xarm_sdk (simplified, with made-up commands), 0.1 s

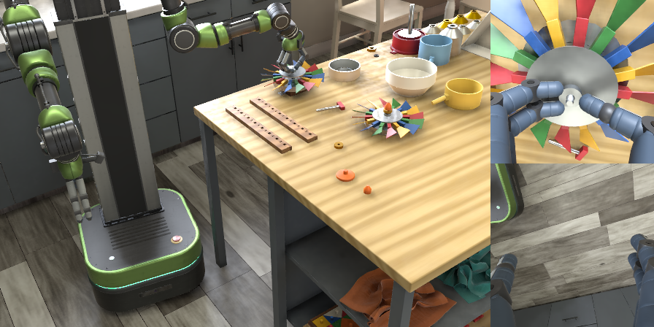R 659 -171 931, 0 0 -100, 100 0 0, 126, tips 0 -75 146, 12 74 147, -12 74 147. L 118 680 880, 3 -4 -100, -25 97 -5, 15, tips 0 16 128, 12 -17 131, -12 -15 130. Base. Camera 1911 -129 1810, -78 26 -56, 35 93 -6
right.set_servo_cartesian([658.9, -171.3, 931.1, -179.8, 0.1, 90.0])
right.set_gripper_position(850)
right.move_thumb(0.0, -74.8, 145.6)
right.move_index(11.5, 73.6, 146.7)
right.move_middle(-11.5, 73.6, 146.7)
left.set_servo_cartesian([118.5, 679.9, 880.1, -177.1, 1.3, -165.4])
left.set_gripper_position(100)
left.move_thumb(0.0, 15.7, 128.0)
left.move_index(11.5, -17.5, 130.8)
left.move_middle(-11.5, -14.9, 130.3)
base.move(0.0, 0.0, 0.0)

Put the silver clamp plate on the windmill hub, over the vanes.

right.set_servo_cartesian([658.8, -171.3, 931.2, -179.8, 0.1, 90.0])
left.set_servo_cartesian([119.2, 679.8, 874.1, -177.1, 1.3, -165.4])
left.set_gripper_position(1)
left.move_thumb(0.0, 12.2, 126.8)
left.move_index(11.5, -11.3, 127.1)
left.move_middle(-11.5, -13.8, 130.0)
base.move(0.0, 0.1, 0.0)
